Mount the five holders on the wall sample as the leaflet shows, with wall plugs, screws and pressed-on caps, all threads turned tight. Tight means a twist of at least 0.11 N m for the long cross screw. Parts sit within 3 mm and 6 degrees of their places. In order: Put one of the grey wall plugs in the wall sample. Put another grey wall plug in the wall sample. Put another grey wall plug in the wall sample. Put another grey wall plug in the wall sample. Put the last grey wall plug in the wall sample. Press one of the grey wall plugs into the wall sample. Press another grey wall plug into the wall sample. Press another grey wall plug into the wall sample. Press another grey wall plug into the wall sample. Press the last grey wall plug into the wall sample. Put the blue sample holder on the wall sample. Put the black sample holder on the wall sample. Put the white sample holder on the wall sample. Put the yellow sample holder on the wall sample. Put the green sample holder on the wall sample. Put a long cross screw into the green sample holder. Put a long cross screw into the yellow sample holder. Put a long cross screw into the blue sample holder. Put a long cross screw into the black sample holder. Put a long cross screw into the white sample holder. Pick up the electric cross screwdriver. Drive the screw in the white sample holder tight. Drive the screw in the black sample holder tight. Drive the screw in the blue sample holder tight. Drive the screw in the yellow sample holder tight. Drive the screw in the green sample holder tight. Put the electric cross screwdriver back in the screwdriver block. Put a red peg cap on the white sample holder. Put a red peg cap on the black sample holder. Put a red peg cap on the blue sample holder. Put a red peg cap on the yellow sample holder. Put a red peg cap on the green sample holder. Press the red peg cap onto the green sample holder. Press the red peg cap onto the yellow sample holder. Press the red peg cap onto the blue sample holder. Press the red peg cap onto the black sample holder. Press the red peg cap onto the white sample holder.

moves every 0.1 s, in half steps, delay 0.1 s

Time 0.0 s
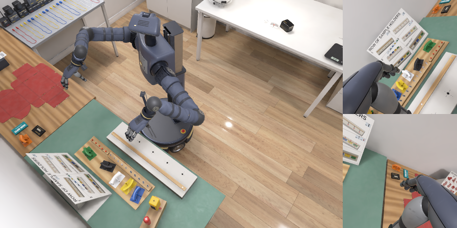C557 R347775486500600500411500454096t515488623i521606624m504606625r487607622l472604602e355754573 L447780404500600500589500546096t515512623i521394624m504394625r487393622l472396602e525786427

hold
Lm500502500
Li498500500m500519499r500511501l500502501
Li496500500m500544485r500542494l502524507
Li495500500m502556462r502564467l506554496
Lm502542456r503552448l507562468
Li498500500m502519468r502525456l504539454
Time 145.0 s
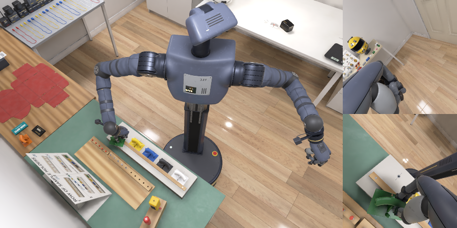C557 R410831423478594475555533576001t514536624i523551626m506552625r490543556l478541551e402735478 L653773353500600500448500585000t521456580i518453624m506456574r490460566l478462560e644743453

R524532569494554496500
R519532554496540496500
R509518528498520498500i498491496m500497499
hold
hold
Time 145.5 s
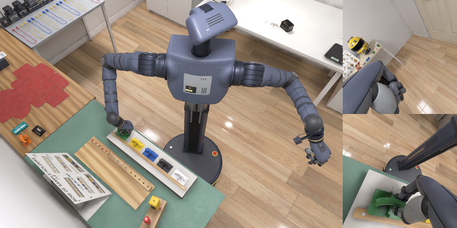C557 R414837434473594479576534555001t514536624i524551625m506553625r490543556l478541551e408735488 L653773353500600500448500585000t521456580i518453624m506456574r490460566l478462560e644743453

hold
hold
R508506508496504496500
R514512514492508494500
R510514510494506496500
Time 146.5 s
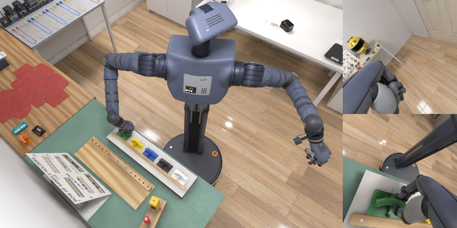C557 R415841435475594477579533551001t514536624i524551625m506553625r490543556l478541551e411737490 L653773353500600500448500585000t521456580i518453624m506456574r490460566l478462560e644743453

hold
hold
hold
Rt503511497i498493498m500497499
Rt501504499i499498499m500499499
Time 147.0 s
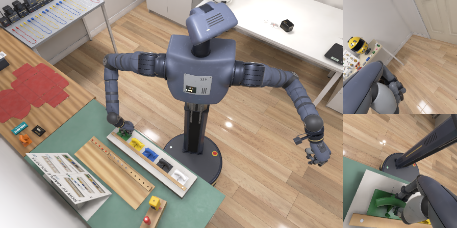C557 R415841435475594477579533551001t514536624i524551626m506553625r490543556l478541551e411737490 L653773353500600500448500585000t521456580i518453624m506456574r490460566l478462560e644743453

Rt500499500i500501500m500501500
Rt500498500i500502500m500502500
Rt500497500i500503500m500503500
Rt500496500i500504500m500504500
Rt500493500i501515500m500511500r500499502l500500503
Rt501496500i500514499r500498506l500499503
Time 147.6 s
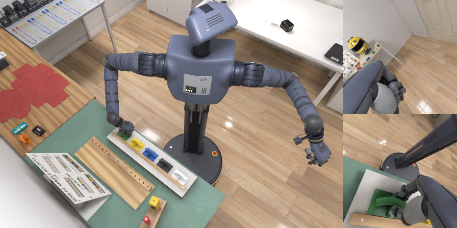C557 R415841435475594477579534551012t514531624i524558626m506559625r490543557l478541551e411737490 L653773353500600500448500585000t521456580i518453624m506456574r490460566l478462560e644743453

Ri500508500m500506500r500499504l501498506
Ri499501500l500499503
R502498502r500498503
R502490502i500499500r500498504l500500502
R504478504
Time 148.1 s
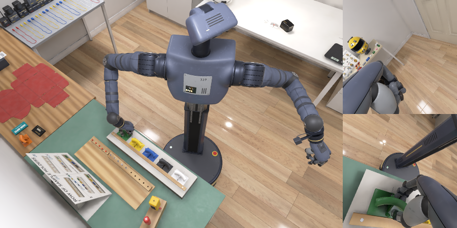C557 R415841435475594477579533551022t515528624i523566625m506565625r490540562l478540556e410736490 L653773353500600500448500585000t521456580i518453624m506456574r490460566l478462560e644743453

R506466506
R508462508r500501501l501500502
R508468506r500501501
R506480504
R502490502r500500501
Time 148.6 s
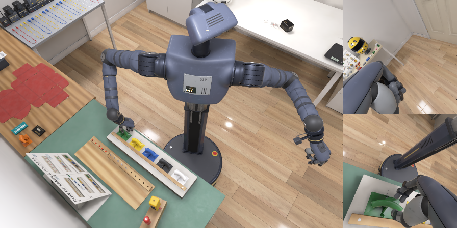C557 R417832437475594477579534551021t515528624i524565625m506565625r490540566l479539559e409730493 L653773353500600500448500585000t521456580i518453624m506456574r490460566l478462560e644743453

hold
hold
hold
Rt500496501i500506502m500496498
Rt500484502i498519503m499484486
Rt500470501i496531501m499477466
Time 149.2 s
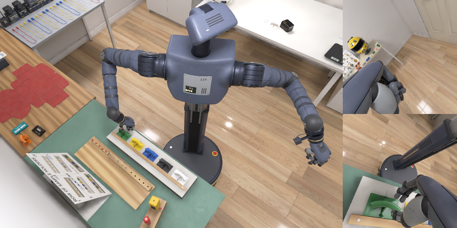C557 R417831437475594477579534551024t515527625i524568627m506563624r490540566l479539559e409730493 L653773353500600500448500585000t521456580i518453624m506456574r490460566l478462560e644743453

Rt500465498i493533497m500482460
Rt500474496i494522495m501494468
Rt500486497i495510497m501500484
hold
Rm500501496
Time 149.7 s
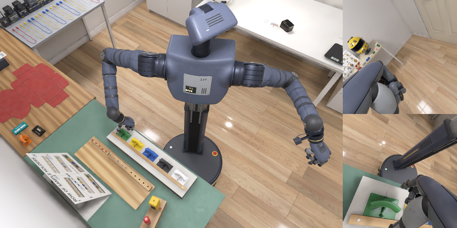C557 R417831437475594477579534551070t515488623i516604624m506542578r490540566l479539559e409730493 L653773353500600500448500585000t521456580i518453624m506456574r490460566l478462560e644743453

Rt500505501i499499500
R496496494500498498500t500512501i500490501m500501497
R492492486500496498500t500514501i500484498
R487488476502492496500t500512498i500485496
R483484470504488492500t500511492i500486486
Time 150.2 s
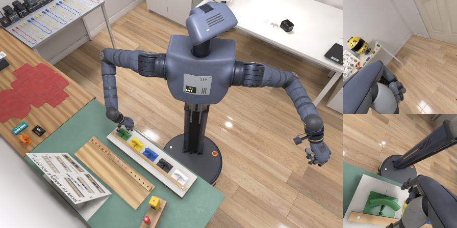C557 R416830435477594476578532553052t515500624i515591624m506544574r490540566l479540559e407729491 L653773353500600500448500585000t521456580i518453624m506456574r490460566l478462560e644743453

R481484464504484490500t501513484i501488485
R479484459506482488500t500510485i501490488
R477484459506480486500t501511489i502490495
R475486461506480486500t501511496i501491499
R475492465508480486500t501510498i501488500
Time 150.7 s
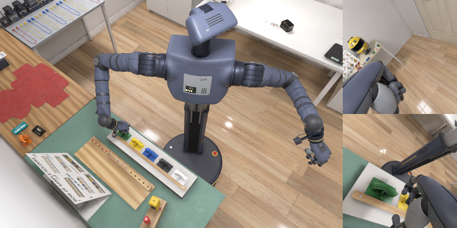C557 R411826424491597479571521567025t516518607i517573608m506544574r490540566l479539559e400730478 L653773353500600500448500585000t521456580i518453624m506456574r490460566l478462560e644743453

R475496465508480488500t501510500i500495500
R475500465506478488500i501495500
R475506467504478488500
R477510469504478490500t500498499i501496499r500500499
R477514469504478492500t500495500i500499500r500501500
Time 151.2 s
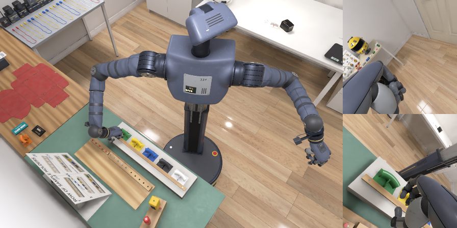C557 R404826415507599484558509581008t517530607i518564608m506544574r490540566l479539559e398738465 L653773353500600500448500585000t521456580i518453624m506456574r490460566l478462560e644743453

R477518471502476492500t500501499i500498499r500501500
R479522473502476494500t501510497i502491496m500500498r500500498l500500499
R481526474502476496500t500504500i499500500m500500501r500499500l500499500
R481530474500476496500t500499500i499502501m500500501
R481534476500476498500t500497501r500500501
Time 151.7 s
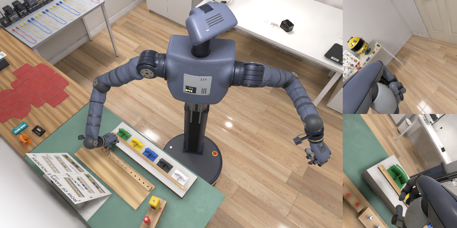C557 R399832408516598490538503592003t518533605i519559606m506543574r490540565l478539559e402746452 L653773353500600500448500585000t521456580i518453624m506456574r490460566l478462560e644743453

R481538478502476498500t500499501
R483538480502478498500
R486536482502482500500
R492532488502488500500
R496526494502492500500
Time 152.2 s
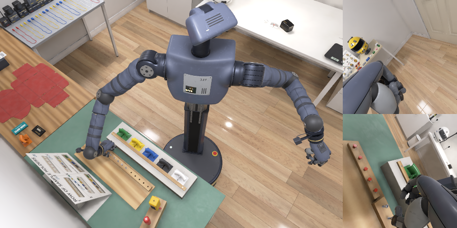C557 R395842402521598495519501598006t518531607i518562608m506544574r490540566l478539559e406753439 L653773353500600500448500585000t521456580i518453624m506456574r490460566l478462560e644743453

R498518498
R498508500500498500500
R498502502
hold
hold
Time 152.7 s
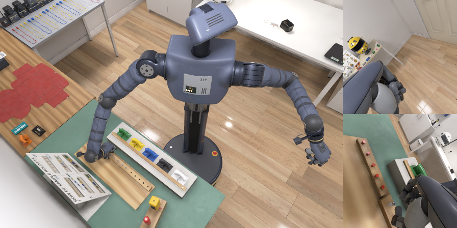C557 R394845402521598496516500599006t518531607i518562608m506544574r490540566l478539559e408754437 L653773353500600500448500585000t521456580i518453624m506456574r490460566l478462560e644743453

R500514500
R500528500
R502534500
R500530502
R500520502
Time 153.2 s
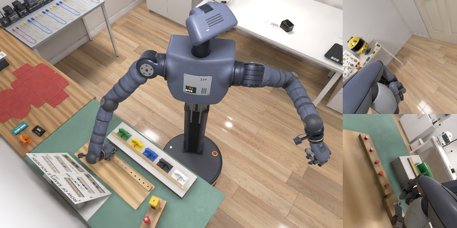C557 R394852402521598496516500599006t518531607i518562608m506544574r490540566l478539559e411757433 L653773353500600500448500585000t521456580i518453624m506456574r490460566l478462560e644743453

R500506500500500502500
hold
hold
Rt500504500i501496501
Rt500505500
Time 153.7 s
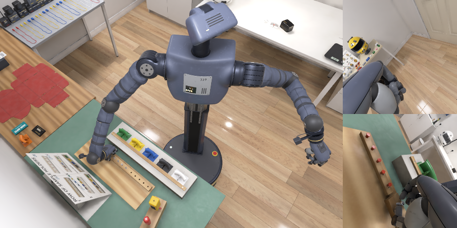C557 R394853402520598496516500599006t518532607i518562608m506544574r490540566l478539559e411757433 L653773353500600500448500585000t521456580i518453624m506456574r490460566l478462560e644743453

Ri501495500
Rt500503500i500494500
Ri500494500
Ri501495500
Rt500502500i501496499
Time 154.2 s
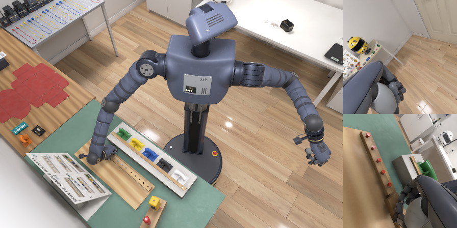C557 R394853402520598496516500599000t518536607i519553609m506543574r490540566l478539559e411757433 L653773353500600500448500585000t521456580i518453624m506456574r490460566l478462560e644743453

Rt500499498i500498498m500500499
R500498500t500500498m500500498r500500498l500501498
R500494500i500499499m500500497r500500497
R500488500t500502500i500498500m500500497l501501498
R500480500t500502500r500501498
